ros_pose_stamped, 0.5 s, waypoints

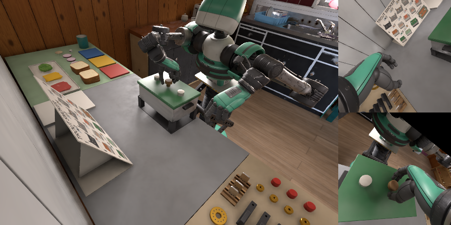R 459 71 199, 0 0 -100, -99 16 0, 41, tips 15 19 124, 24 75 126, 6 75 125, -10 40 66, -21 39 60. L 485 404 231, 0 0 -100, -97 26 0, 45, tips 15 -17 124, 24 -77 125, 6 -76 126, -10 -40 66, -21 -39 60. Base. Camera 904 668 638, -47 -60 -65, -82 57 7
right_pose: {position: {x: 0.4594, y: 0.0714, z: 0.1992}, orientation: {x: 0.647, y: -0.763, z: 0.000, w: 0.002}}
right_gripper: {position: 0.0409}
right_thumb: {thumb_x: 0.0150, thumb_y: 0.0189, thumb_z: 0.1243}
right_index: {index_x: 0.0236, index_y: 0.0751, index_z: 0.1258}
right_middle: {middle_x: 0.0064, middle_y: 0.0746, middle_z: 0.1254}
right_ring: {ring_x: -0.0098, ring_y: 0.0403, ring_z: 0.0662}
right_little: {little_x: -0.0214, little_y: 0.0391, little_z: 0.0597}
left_pose: {position: {x: 0.4847, y: 0.4042, z: 0.2311}, orientation: {x: -0.608, y: 0.794, z: 0.001, w: 0.001}}
left_gripper: {position: 0.0446}
left_thumb: {thumb_x: 0.0150, thumb_y: -0.0170, thumb_z: 0.1243}
left_index: {index_x: 0.0237, index_y: -0.0767, index_z: 0.1254}
left_middle: {middle_x: 0.0062, middle_y: -0.0765, middle_z: 0.1255}
left_ring: {ring_x: -0.0096, ring_y: -0.0400, ring_z: 0.0660}
left_little: {little_x: -0.0214, little_y: -0.0391, little_z: 0.0596}
base: {forward: 0.0000, left: 0.0000, turn_left: 0.000}

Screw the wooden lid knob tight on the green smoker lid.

right_pose: {position: {x: 0.4591, y: 0.0725, z: 0.1985}, orientation: {x: 0.646, y: -0.764, z: 0.002, w: 0.002}}
right_gripper: {position: 0.0416}
right_thumb: {thumb_x: 0.0138, thumb_y: 0.0189, thumb_z: 0.1243}
right_ring: {ring_x: -0.0099, ring_y: 0.0402, ring_z: 0.0657}
right_little: {little_x: -0.0212, little_y: 0.0391, little_z: 0.0598}
left_pose: {position: {x: 0.4849, y: 0.4053, z: 0.2308}, orientation: {x: -0.602, y: 0.799, z: -0.002, w: 0.002}}
left_gripper: {position: 0.0444}
left_thumb: {thumb_x: 0.0149, thumb_y: -0.0173, thumb_z: 0.1243}
left_index: {index_x: 0.0234, index_y: -0.0772, index_z: 0.1253}
left_middle: {middle_x: 0.0062, middle_y: -0.0764, middle_z: 0.1256}
left_ring: {ring_x: -0.0096, ring_y: -0.0400, ring_z: 0.0652}
left_little: {little_x: -0.0208, little_y: -0.0387, little_z: 0.0592}
base: {forward: 0.0003, left: -0.0003, turn_left: 0.000}
